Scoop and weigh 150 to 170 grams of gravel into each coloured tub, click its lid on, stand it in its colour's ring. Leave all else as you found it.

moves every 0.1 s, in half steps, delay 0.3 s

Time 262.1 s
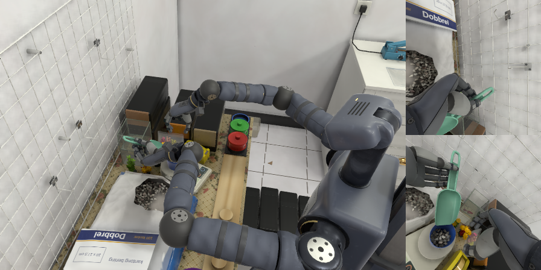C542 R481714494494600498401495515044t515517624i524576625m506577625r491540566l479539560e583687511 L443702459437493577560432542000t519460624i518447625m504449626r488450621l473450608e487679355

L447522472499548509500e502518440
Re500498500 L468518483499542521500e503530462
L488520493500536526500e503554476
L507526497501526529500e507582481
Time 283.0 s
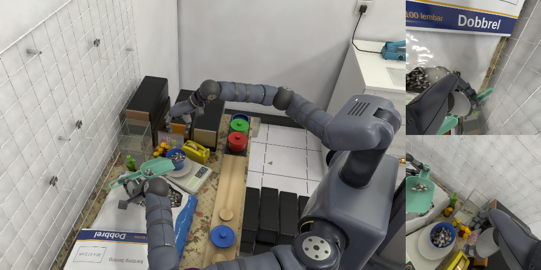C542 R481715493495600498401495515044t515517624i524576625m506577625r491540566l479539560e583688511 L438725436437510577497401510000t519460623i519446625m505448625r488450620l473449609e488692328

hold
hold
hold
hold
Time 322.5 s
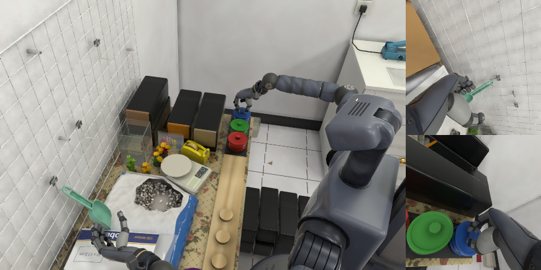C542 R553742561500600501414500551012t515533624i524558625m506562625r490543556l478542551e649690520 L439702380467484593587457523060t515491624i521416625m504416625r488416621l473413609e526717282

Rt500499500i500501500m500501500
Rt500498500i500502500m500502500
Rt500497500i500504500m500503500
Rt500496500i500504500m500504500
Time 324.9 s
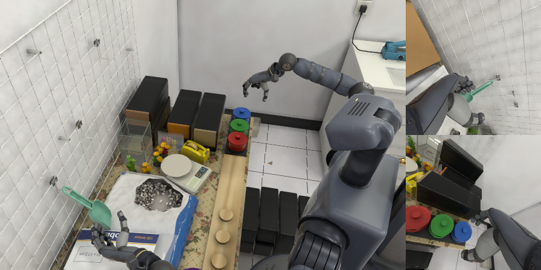C542 R564715552500600500410500544069t515505625i524589625m506589625r490540566l479539560e660684516 L439702380467484593587457523060t515491624i521416625m504416625r488416621l473413609e526717282

hold
hold
hold
hold
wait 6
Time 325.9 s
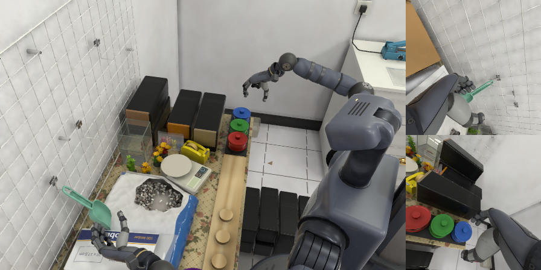C542 R564715552500600500410500544069t515504625i524589625m506589625r490540566l479539560e660684516 L439702380467484593587457523060t515491624i521416625m504416625r488416621l473413609e526717282

hold
hold
hold
hold
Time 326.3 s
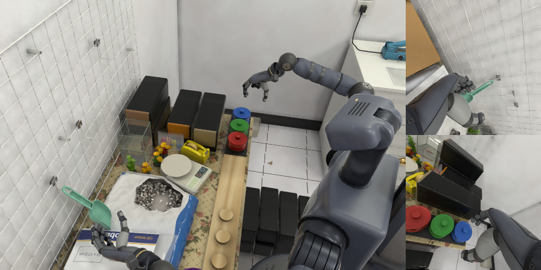C542 R564715552500600500410500544069t515505625i524589625m506589625r490540566l479539560e660684516 L439702380467484593587457523060t515491624i521416625m504416625r488416621l473413609e526717282

hold
hold
hold
hold
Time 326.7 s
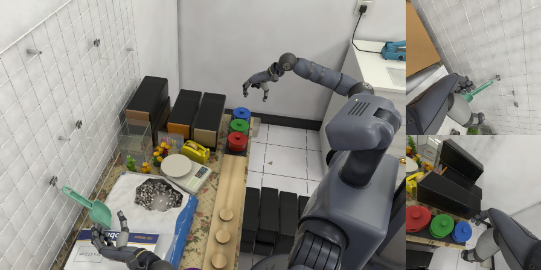C542 R564715552500600500410500544069t515504625i524589625m506589625r490540566l479539560e660684516 L439702380467484593587457523060t515491624i521416625m504416625r488416621l473413609e526717282

done
